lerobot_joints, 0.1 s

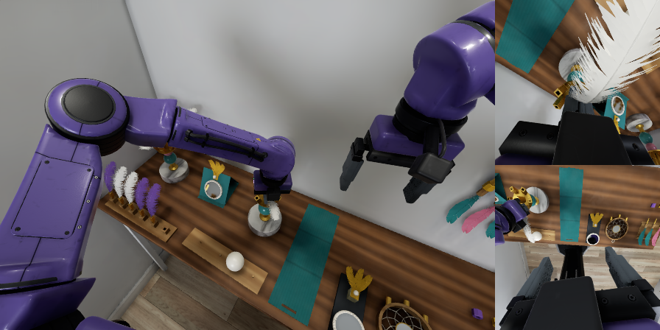R joints 150 39 60 110 100 108 -157, 401 -138 447, 0 0 -100, 0 -100 0, 94. L joints 117 16 54 98 -55 -71 -73, 506 49 199, 14 4 -99, -28 96 0, 6. Torso joints 825. Base. Camera 128 20 741, 66 17 -73, 24 -97 0
{"right_j1.pos": 149.9, "right_j2.pos": 39.3, "right_j3.pos": 59.8, "right_j4.pos": 109.8, "right_j5.pos": 100.3, "right_j6.pos": 108.0, "right_j7.pos": -156.9, "right_grip.pos": 100, "left_j1.pos": 117.0, "left_j2.pos": 16.3, "left_j3.pos": 53.8, "left_j4.pos": 97.8, "left_j5.pos": -54.9, "left_j6.pos": -71.2, "left_j7.pos": -72.8, "left_grip.pos": 6, "t1.pos": 824.9, "forward.pos": 0.0, "left.pos": 0.0, "turn_left.pos": 0.0}

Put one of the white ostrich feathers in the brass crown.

{"right_j1.pos": 149.9, "right_j2.pos": 39.3, "right_j3.pos": 59.8, "right_j4.pos": 109.7, "right_j5.pos": 100.3, "right_j6.pos": 108.0, "right_j7.pos": -156.9, "right_grip.pos": 100, "left_j1.pos": 117.1, "left_j2.pos": 16.3, "left_j3.pos": 53.7, "left_j4.pos": 97.9, "left_j5.pos": -55.3, "left_j6.pos": -71.1, "left_j7.pos": -72.5, "left_grip.pos": 7, "t1.pos": 824.8, "forward.pos": 0.0, "left.pos": 0.0, "turn_left.pos": 0.0}
